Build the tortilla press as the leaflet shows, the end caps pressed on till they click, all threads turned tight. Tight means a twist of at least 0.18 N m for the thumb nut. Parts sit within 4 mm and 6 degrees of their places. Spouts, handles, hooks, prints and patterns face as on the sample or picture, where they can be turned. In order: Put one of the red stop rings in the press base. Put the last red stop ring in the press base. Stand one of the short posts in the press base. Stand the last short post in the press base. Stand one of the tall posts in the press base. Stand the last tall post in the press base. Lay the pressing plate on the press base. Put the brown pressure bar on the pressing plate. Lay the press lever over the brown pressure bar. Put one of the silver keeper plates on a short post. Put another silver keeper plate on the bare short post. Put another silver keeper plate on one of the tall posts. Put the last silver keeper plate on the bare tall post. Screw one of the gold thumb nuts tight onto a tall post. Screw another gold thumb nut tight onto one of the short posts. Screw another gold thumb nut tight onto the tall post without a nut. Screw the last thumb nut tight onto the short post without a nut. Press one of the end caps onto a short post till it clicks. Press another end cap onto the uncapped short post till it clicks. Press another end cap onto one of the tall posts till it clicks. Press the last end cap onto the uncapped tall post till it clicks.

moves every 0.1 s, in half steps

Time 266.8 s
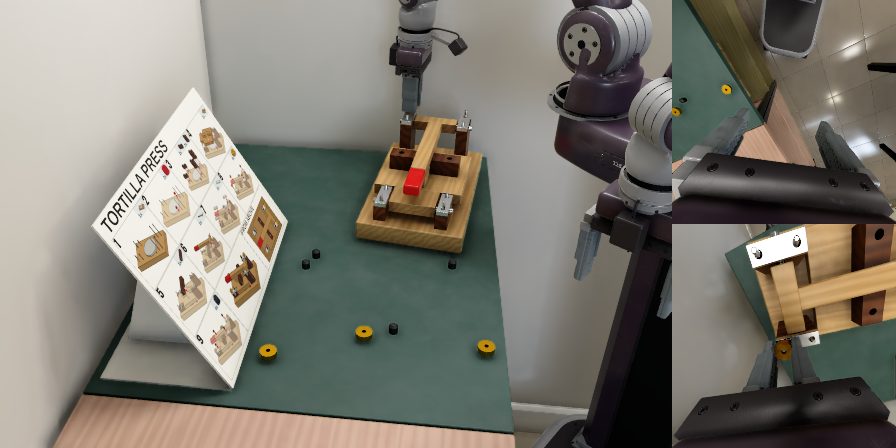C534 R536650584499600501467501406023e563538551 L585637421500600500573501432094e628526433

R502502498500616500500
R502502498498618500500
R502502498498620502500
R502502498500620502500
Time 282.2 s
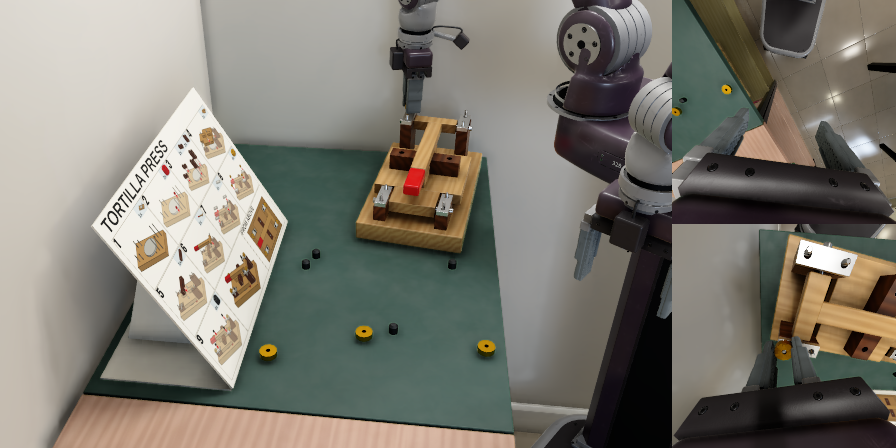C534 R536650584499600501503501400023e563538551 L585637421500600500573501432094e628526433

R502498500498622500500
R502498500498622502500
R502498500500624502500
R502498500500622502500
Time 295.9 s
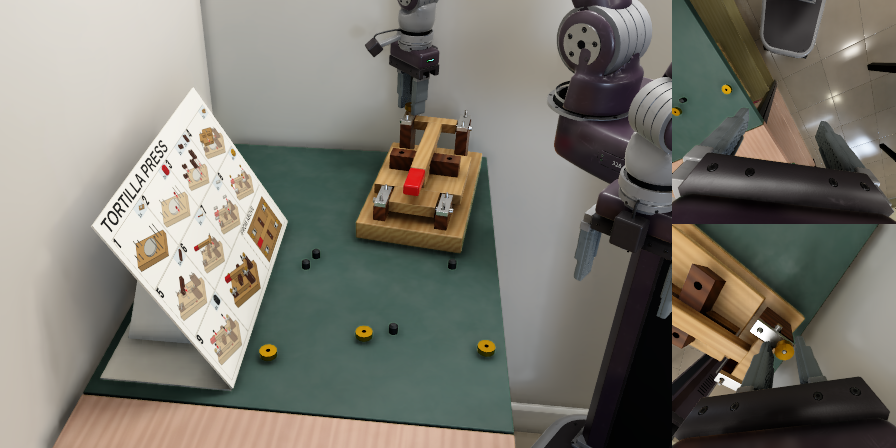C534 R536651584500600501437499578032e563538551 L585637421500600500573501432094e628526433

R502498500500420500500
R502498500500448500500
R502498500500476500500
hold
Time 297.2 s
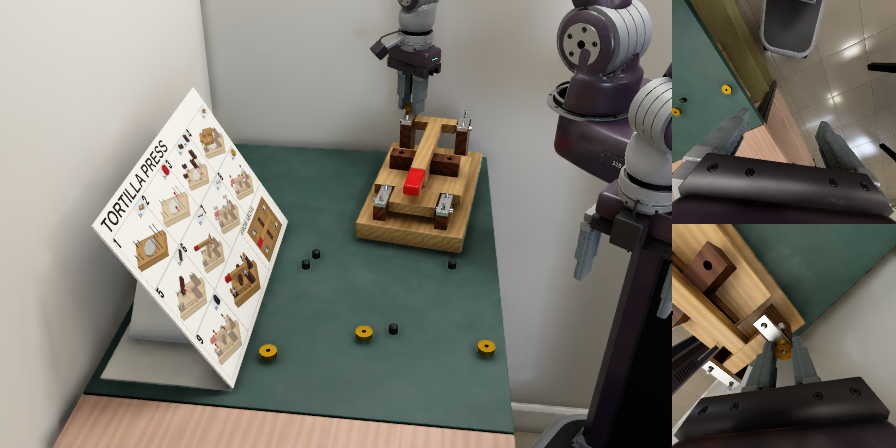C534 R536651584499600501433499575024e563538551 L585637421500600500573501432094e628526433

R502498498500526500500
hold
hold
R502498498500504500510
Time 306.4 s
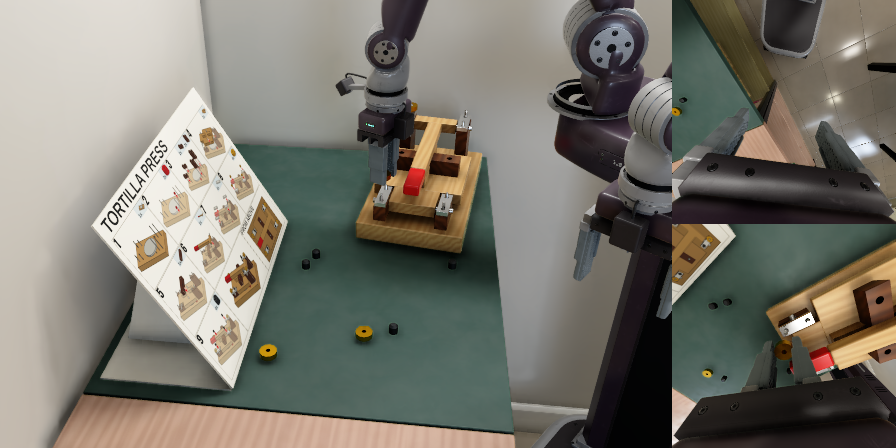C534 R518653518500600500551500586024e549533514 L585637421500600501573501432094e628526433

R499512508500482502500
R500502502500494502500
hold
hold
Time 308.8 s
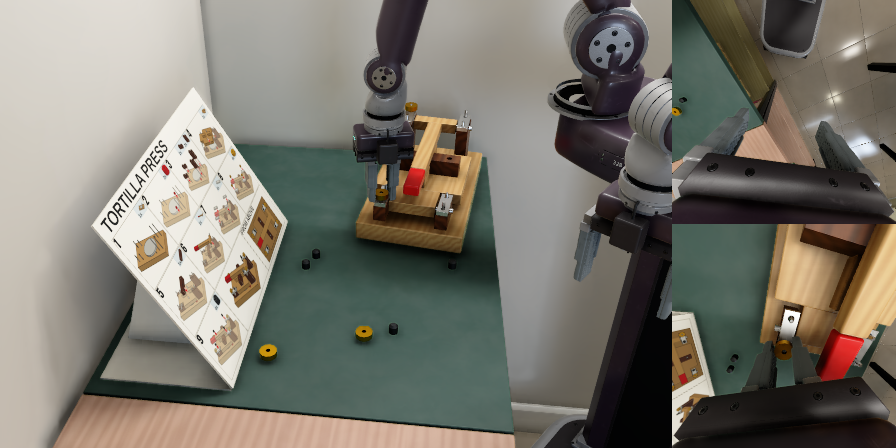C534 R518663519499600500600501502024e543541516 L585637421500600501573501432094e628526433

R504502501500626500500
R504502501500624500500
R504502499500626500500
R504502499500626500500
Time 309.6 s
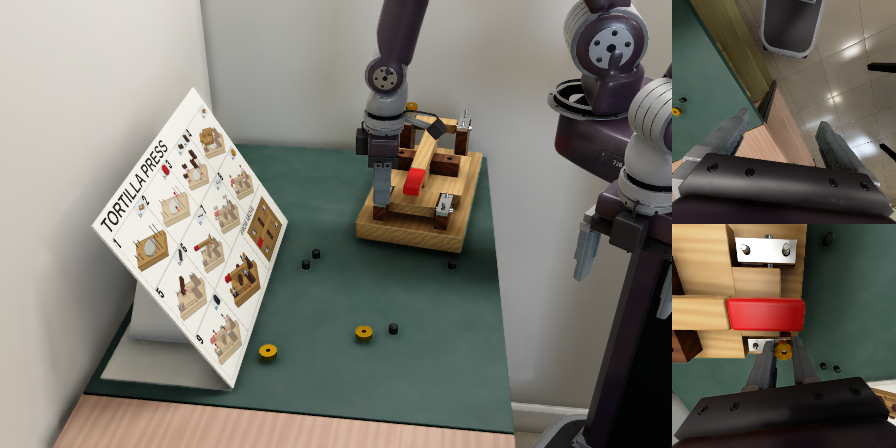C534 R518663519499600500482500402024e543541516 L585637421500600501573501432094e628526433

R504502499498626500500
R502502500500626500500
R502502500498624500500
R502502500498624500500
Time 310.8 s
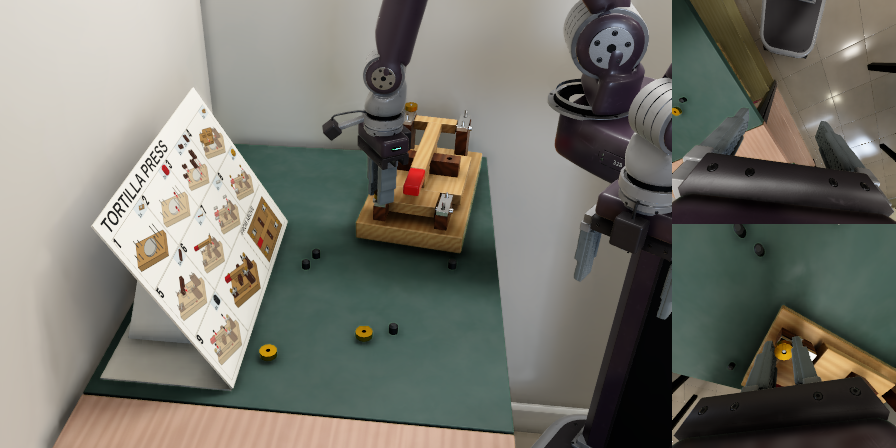C534 R517663519499600500468500595024e543541516 L585637421500600501573501432094e628526433

R502502502500574500510
R502502502500542500508
hold
hold
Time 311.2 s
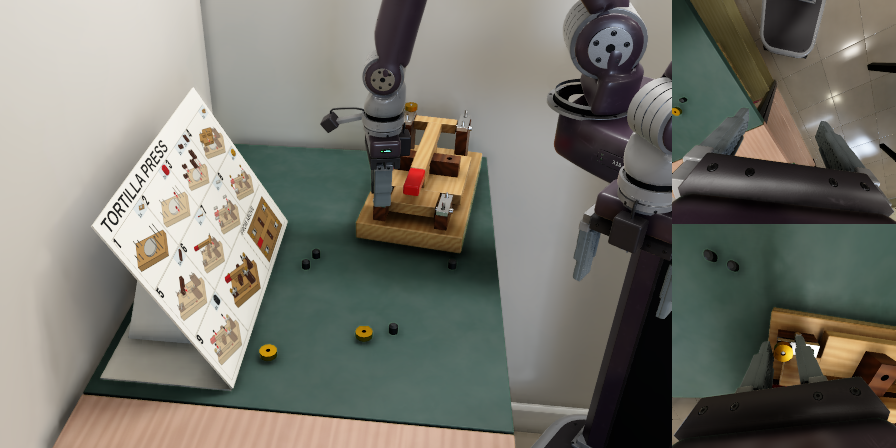C534 R517664519499600500493500600032e542541516 L584637421500600500573500432094e628526433

R504498499500496502500
R504498497500472502500
R504498499500442500500
R502498500500408500500
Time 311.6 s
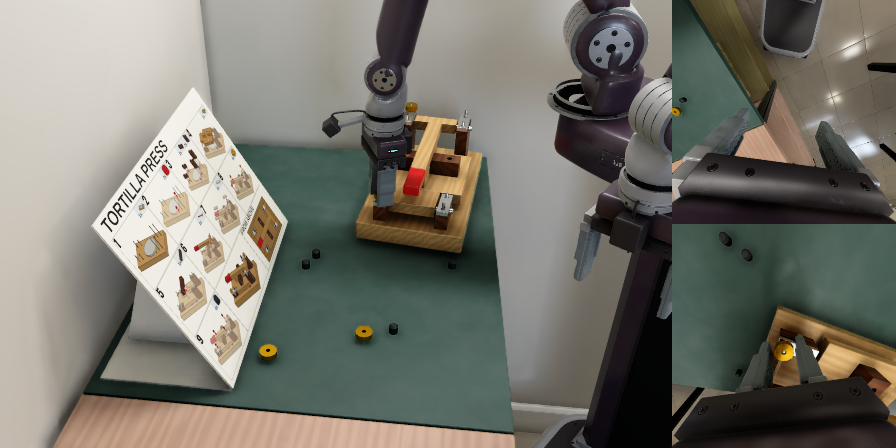C534 R518664519499600500465499594032e542541516 L585637421500600501573501432094e628526433

R502498500500386500500
R502498500500378500500
R504498499500376500500
R504498499500376500500
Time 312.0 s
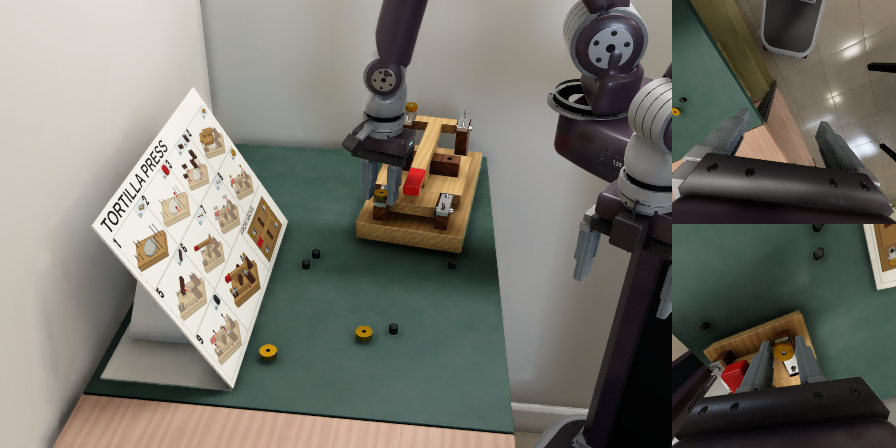C534 R518664519499600500406499534032e542541516 L585637421500600501573501432094e628526433

R504498499500376500500
R502498500500374500500
R502498500500376502500
R502498502500374502500
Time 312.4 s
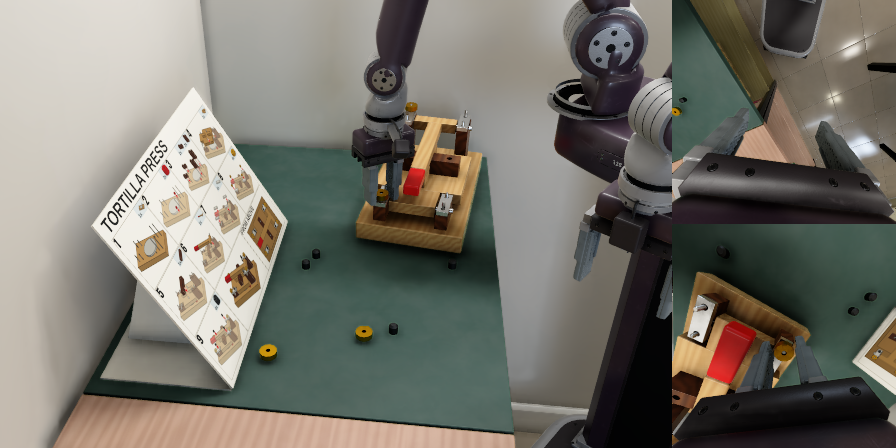C534 R518664519499600500415499448032e543541516 L585637421500600501573501432094e628526433

R504496501500376500500
R504496501502376500500
R502498500502374500500
R502498500500374500500
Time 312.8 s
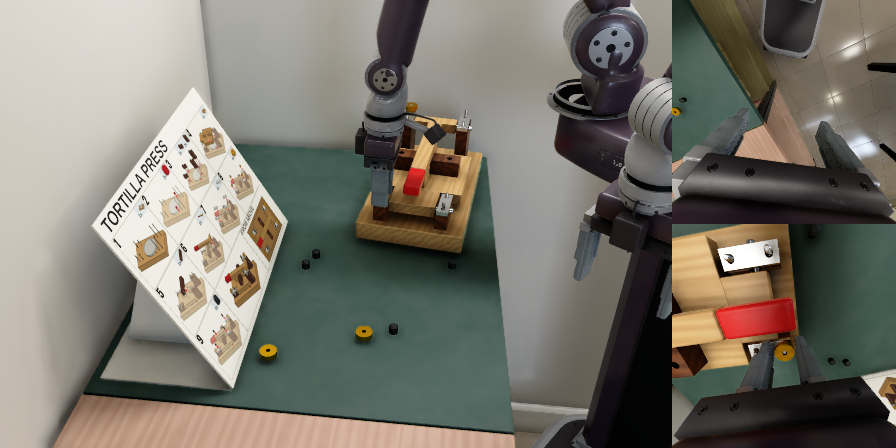C534 R518663519499600500488500401032e543541516 L585637421500600501573501432094e628526433

R502498500500376500500
R502498502500376500500
R502498502500376500500
R502498502500376500500
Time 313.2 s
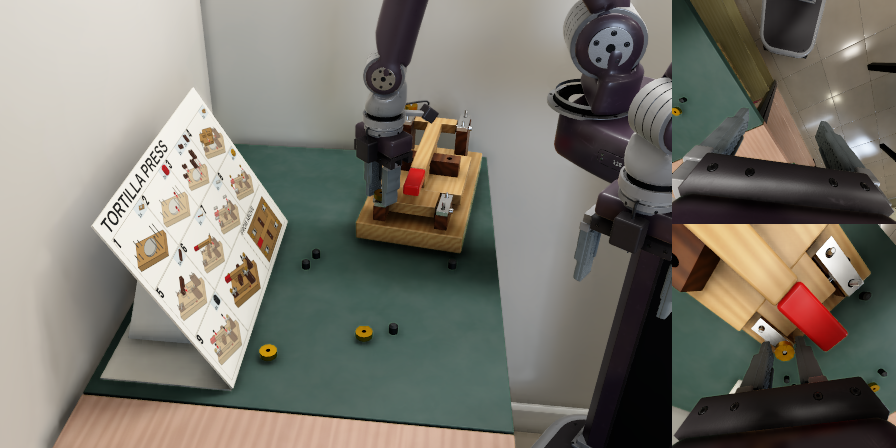C534 R518663519499600500570500428032e543541516 L585637421500600501573501432094e628526433

R502498500500376502500
R502498500500376502500
R504498499502374500500
R502498500502374500500
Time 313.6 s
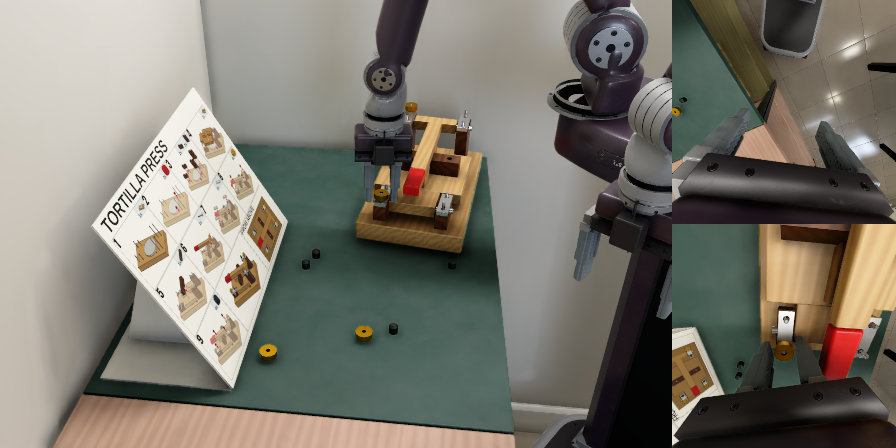C534 R518663519499600500600501510032e543541516 L585637421500600501573501432094e628526433

R502498500500376500500
R502498500500376500500
R502498500500380502500
R502498500500398502500
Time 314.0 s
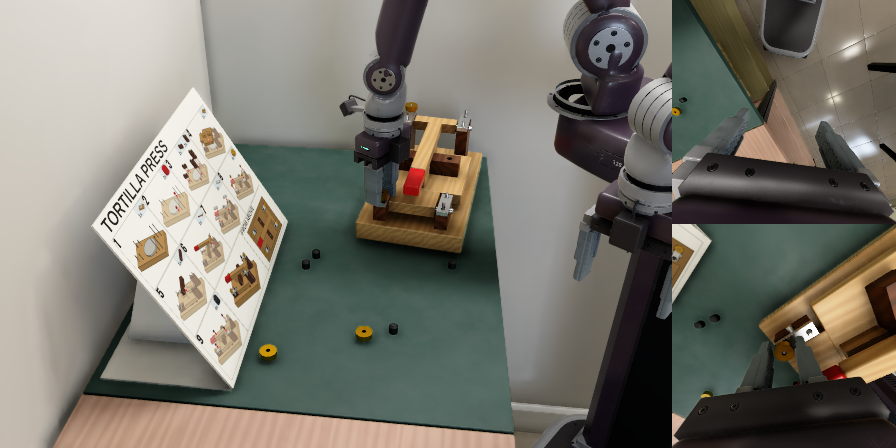C534 R517663519499600500557500582032e543541516 L585637421500600501573501432094e628526433

R504498499500422500500
R502498500500454500500
R502498500
R502498500500498500500
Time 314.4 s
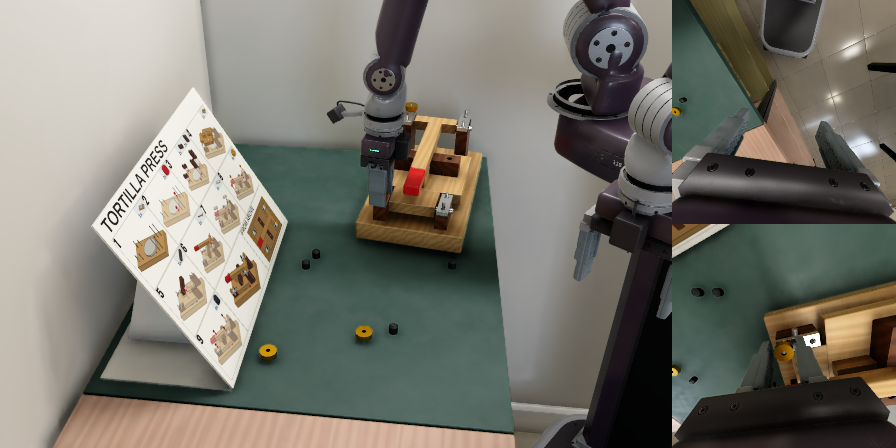C534 R517664519499600500532500595032e543542516 L585637421500600501573501432094e628526433

R504498499500500500500
R502498500500500500468
R504496499
R504494499500504500500
R504492499500528500500
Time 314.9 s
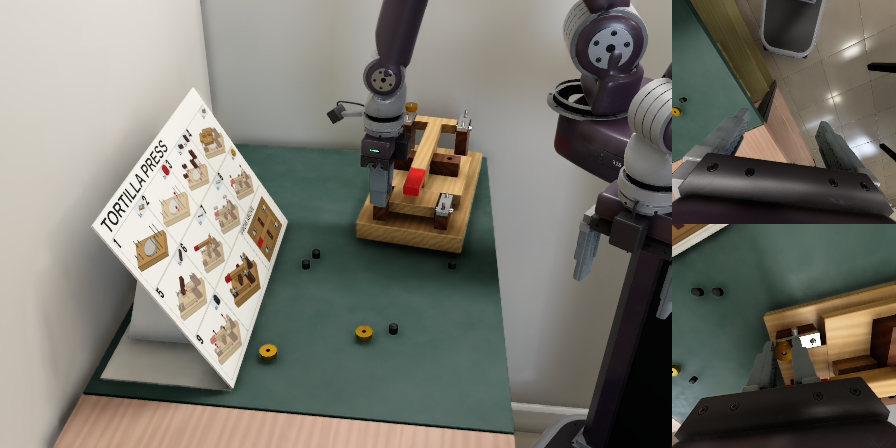C534 R517664519499600500532500595023e543541516 L585637421500600501573501432094e628526433

R504492499500558500500
R504492499500590502500
R504492499500612502500
R504492499500624500500
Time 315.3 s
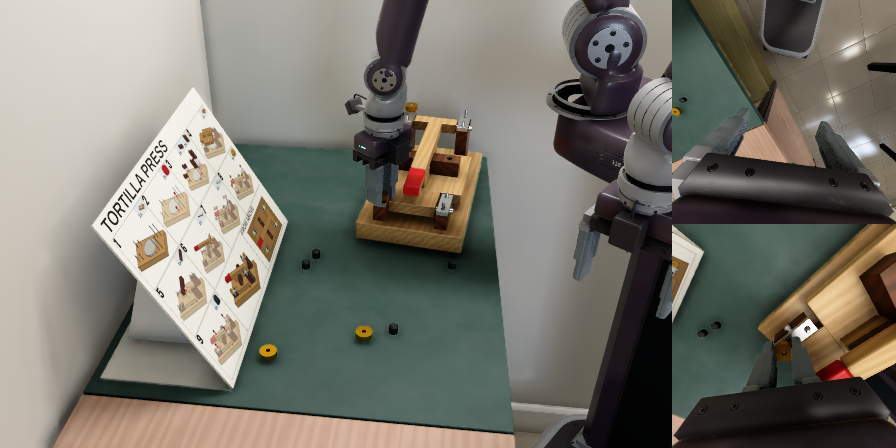C534 R517664519499600500580501561023e543541516 L584637421500600501573501432094e628526433

R504494499498624500500
R504494499498626500500
R504494499500626500500
R504494499500626500500
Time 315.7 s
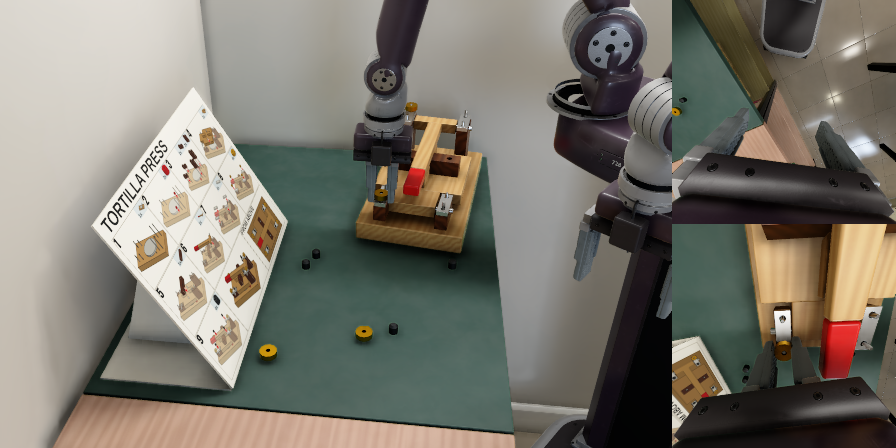C534 R518664519499600500597501476023e543541516 L585637421500600501573501432094e628526433

R504494497500624500500
R502494498498624500500
R502494500498626500500
R502494500500624500500
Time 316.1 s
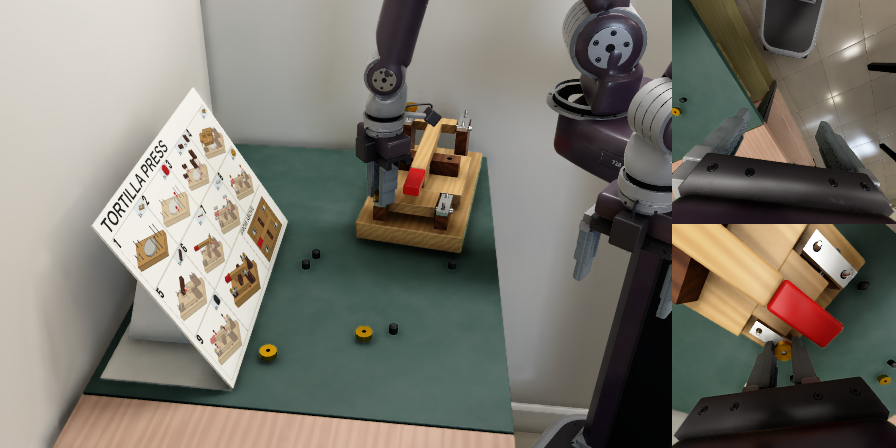C534 R518664519499600500542501409023e543541516 L585637421500600501573501432094e628526433

R502494500500624500500
R502494500498626500500
R502494500498626502500
R502494500500624502500
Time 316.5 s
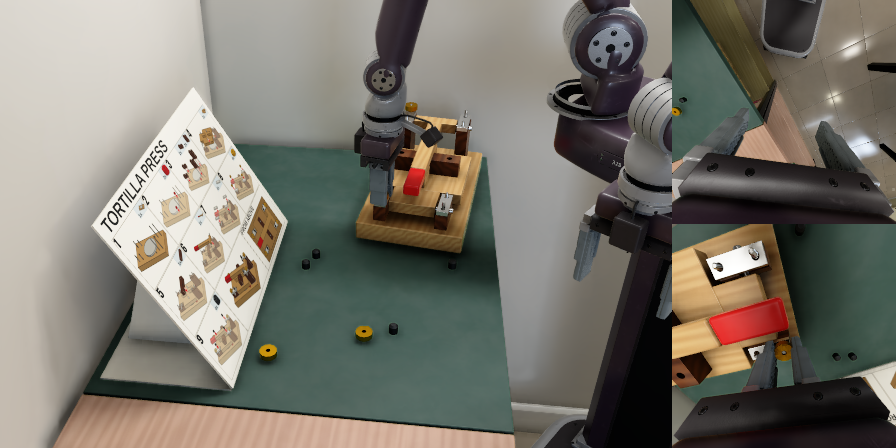C534 R518664519499600500455500411023e543541516 L585637421500600501573501432094e628526433

R502494500500624500500
R502494500498624500500
R502494500500626500500
R502494500500624502500
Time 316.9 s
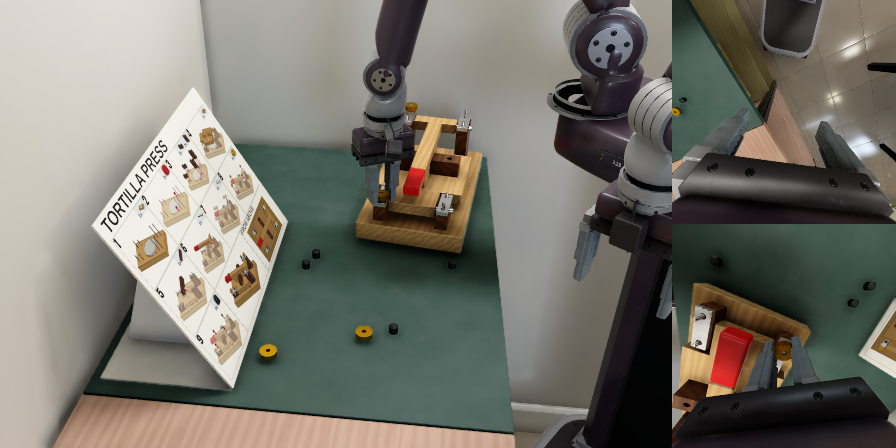C534 R518664519499600500402499479023e543541516 L585637421500600501573501432094e628526433

R504494499500624502500
R504494499500626502500
R504494499500624500500
R504494499500626500500
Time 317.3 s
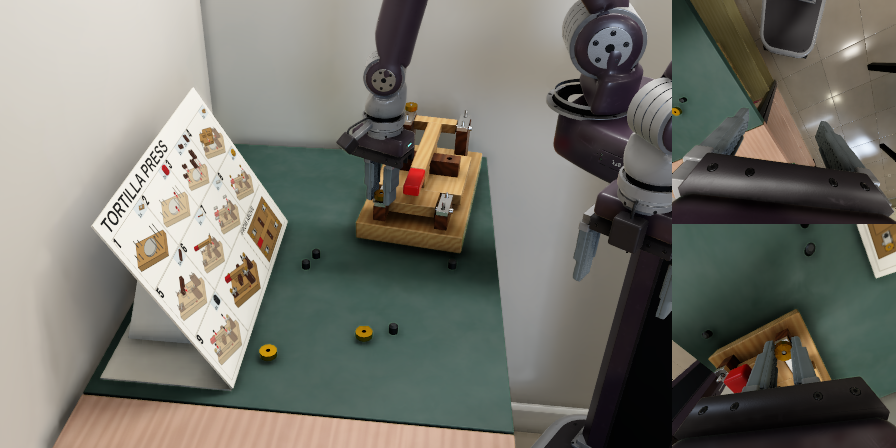C534 R518664519499600500423499563023e543541516 L584637421500600501573501432094e628526433

R504494499500620500500
R504494499500604500500
R504494499500582500510
R504494499500546500509
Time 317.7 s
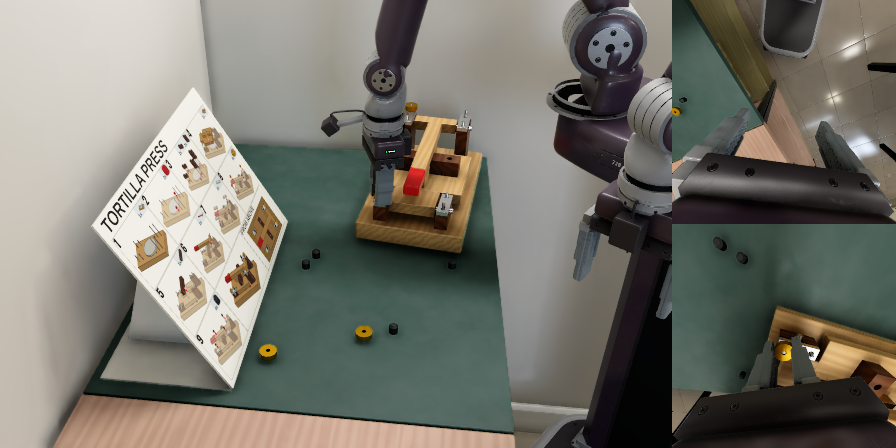C534 R517664519499600500486500599028e543541516 L585637421500600501573501432094e628526433

R504494499500516500500
hold
R502498500500496500500
R502498502500470502500
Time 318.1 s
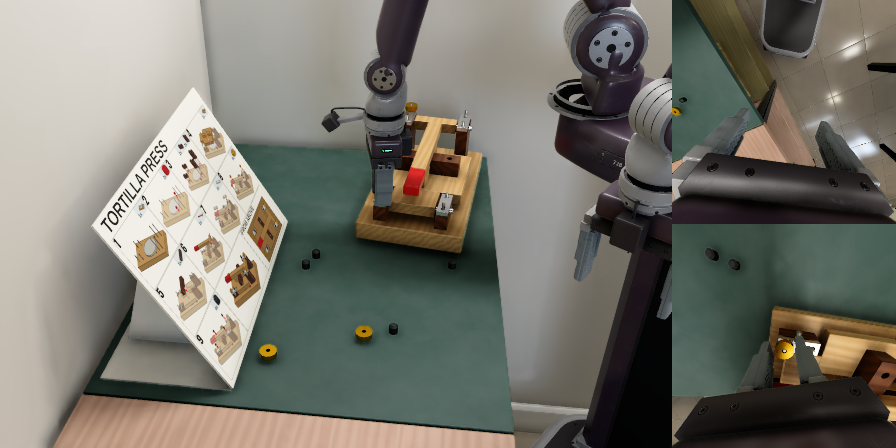C534 R518663519499600500492500600032e543541516 L585637421500600501573501432094e628526433

R502498500500440502500
R502498500500410500500
R502498500500388500500
R502498500500378500500
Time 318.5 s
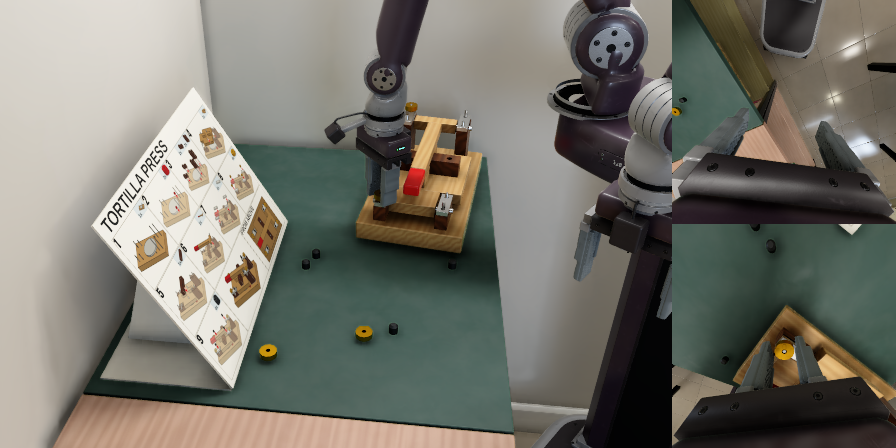C534 R518663519499600500438499579032e543541516 L585637421500600501573501432094e628526433

R504498499500376500500
R504498499500376500500
R502498502500376500500
R502498502500374500500
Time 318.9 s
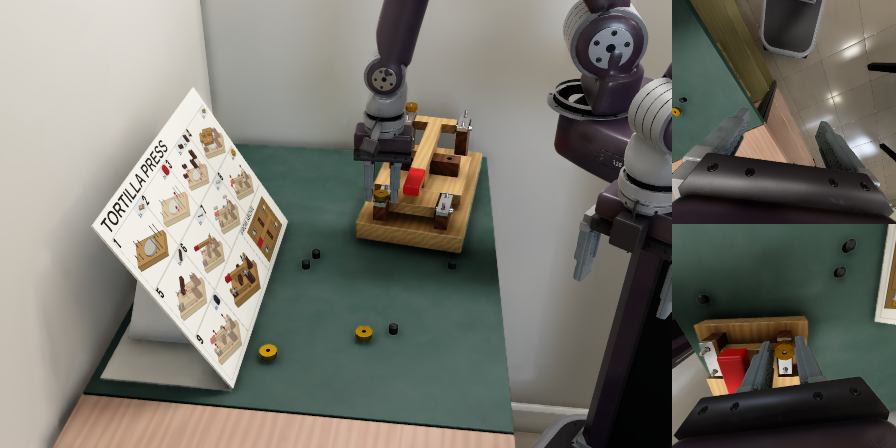C534 R518663519499600500400499501032e543541516 L585637421500600501573501432094e628526433

R502498500500374500500
R504498499500376500500
R504498499500376502500
R504498499500376502500
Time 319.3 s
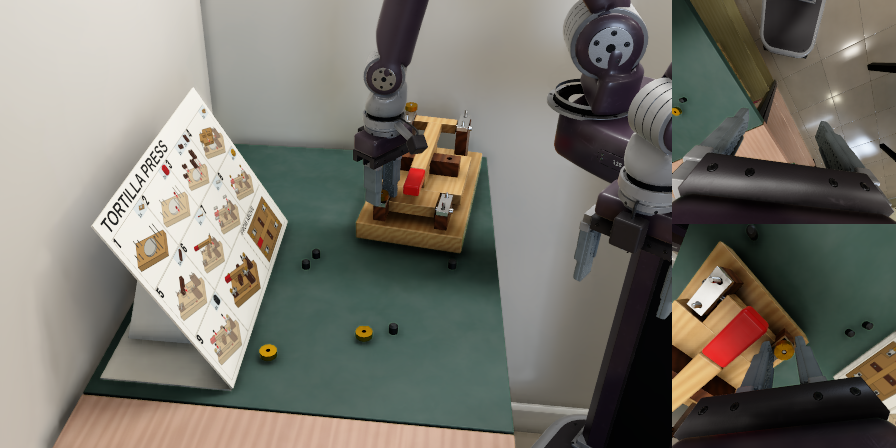C534 R518663519499600500437499423032e543541516 L585637421500600501573501432094e628526433

R502496500502374500500
R502496500502374500500
R502498500500376500500
R502500502500376500500
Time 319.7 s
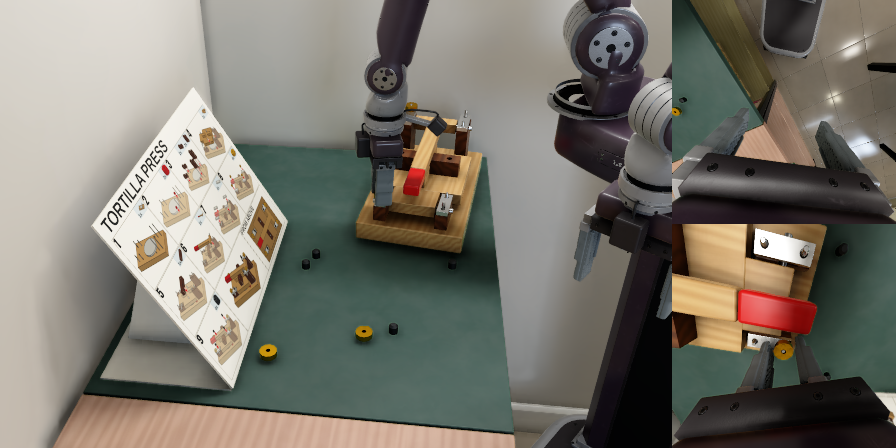C534 R518663519499600500522500402032e543541516 L585637421500600501573501432094e628526433

R502498502500376500500
R504498499502376500500
R504498499502376500500
R502498500500376500500
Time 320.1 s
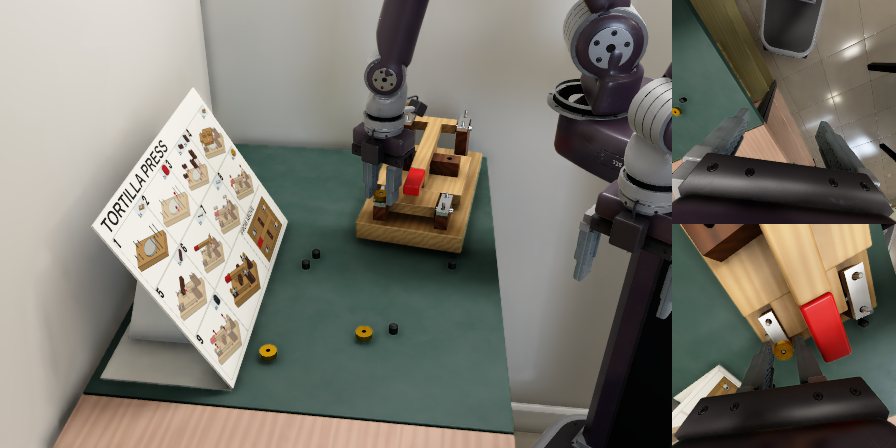C534 R518663519499600500589501455032e543541515 L585637421500600501573501432094e628526433

R502496500500376500500
R502498500500374502500
R504498499500374502500
R504498499500376500500
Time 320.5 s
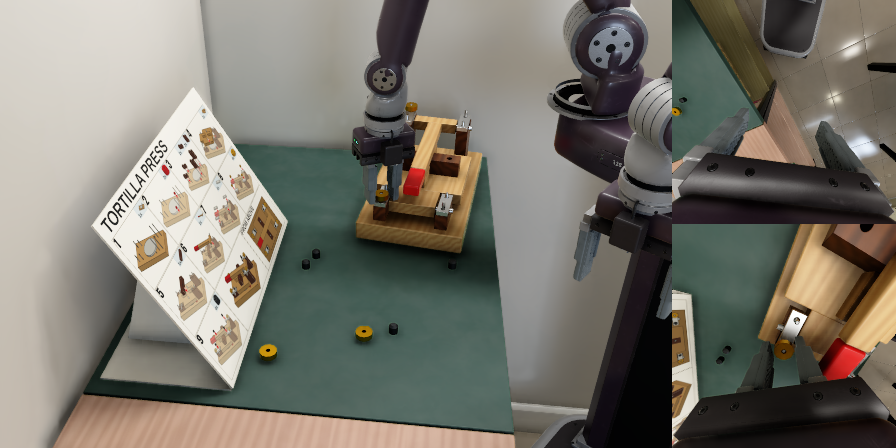C534 R518663519499600500595501532032e543541516 L585637421500600501573501432094e628526433

R502498500500380500500
R502498500500396500500
R502498502500420500500
R502498502500456500500
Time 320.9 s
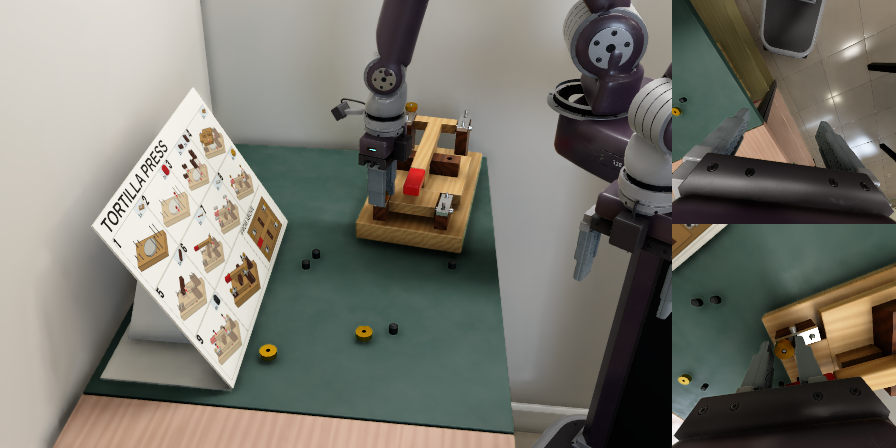C534 R518663519499600500538500592032e543541516 L585637421500600501573501432094e628526433

R502498500500484502500
hold
hold
R504496499500500500468
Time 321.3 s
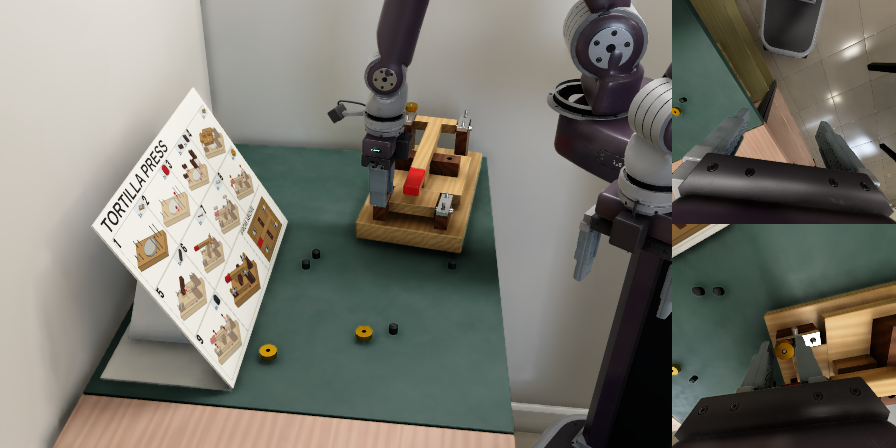C534 R518663519499600500531500595032e543541516 L585637421500600501573501432094e628526433

hold
R502496500
hold
R502496500500506500500
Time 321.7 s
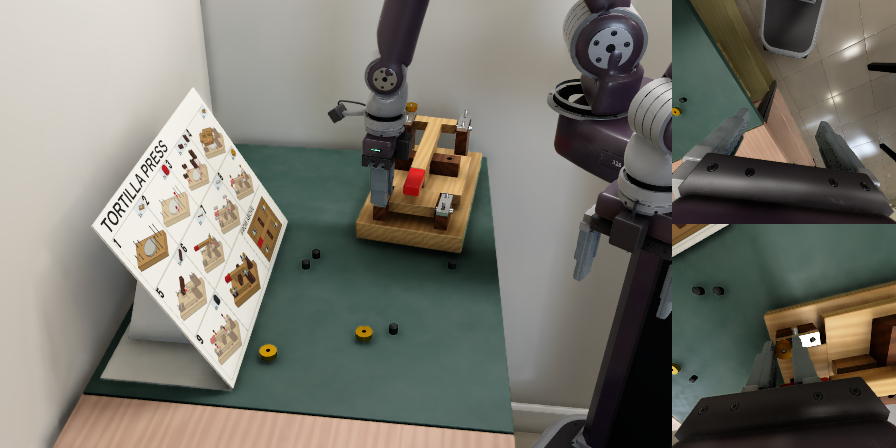C534 R518663519499600500532500595024e543541516 L585637421500600501573501432094e628526433

R502496500500530500500
R502496500500558500500
R502496500500590500500
R502496500500612500500
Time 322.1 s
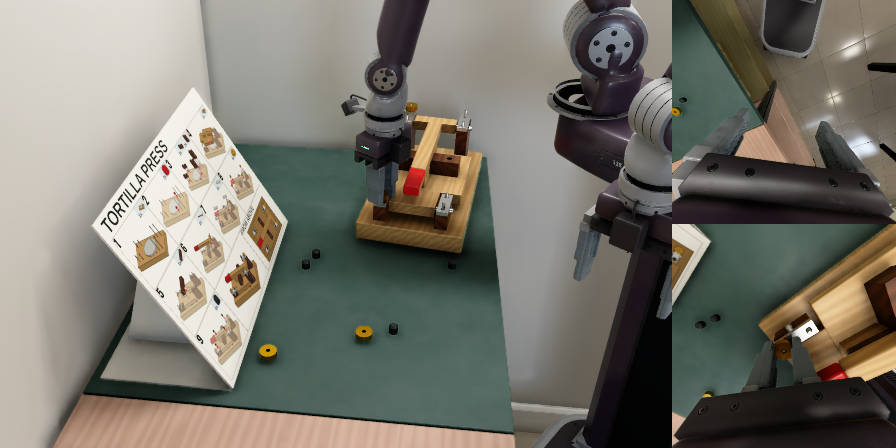C534 R518663519499600500572501569024e543541515 L585637421500600501573501432094e628526433

R502496500500620500500
R502496500498624500500
R502496502498626500500
R502496502498626500500
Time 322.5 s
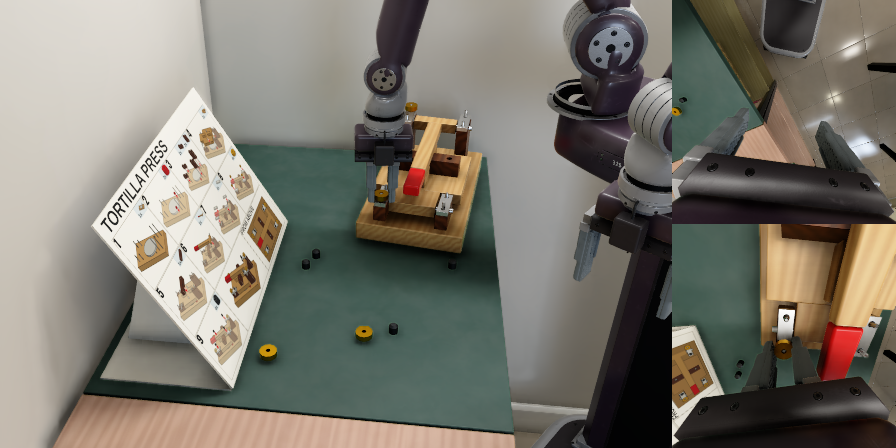C534 R518663519499600500599501487024e543541515 L585637421500600501573501432094e628526433

R504496501500626500500
R504496501500626500500
R504496501500624500500
R504496499500624500500
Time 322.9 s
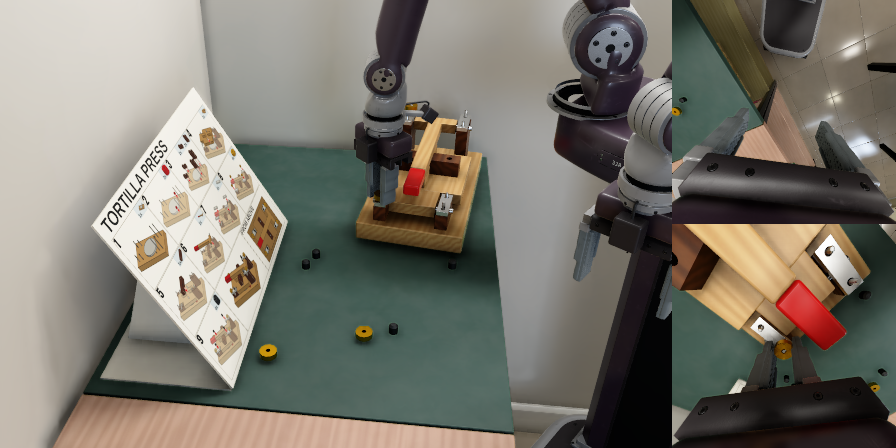C534 R517663519499600500552501414024e543541516 L585637421500600501573501432094e628526433

R504496499500624500500
R504496499500624500500
R504496499500626500500
R504496499498624500500
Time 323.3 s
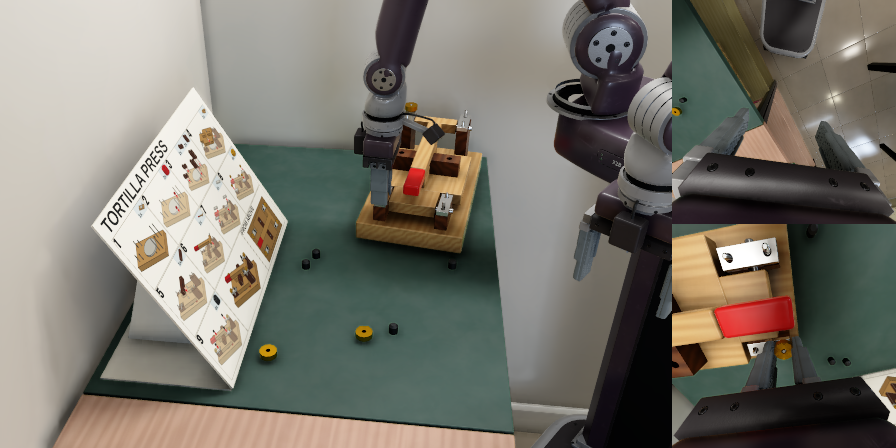C534 R517663519499600500466500406024e543541515 L585637421500600501573501432094e628526433

R504496499498626500500
R504496499500626500500
R504496499500626500500
R504496499500626502500
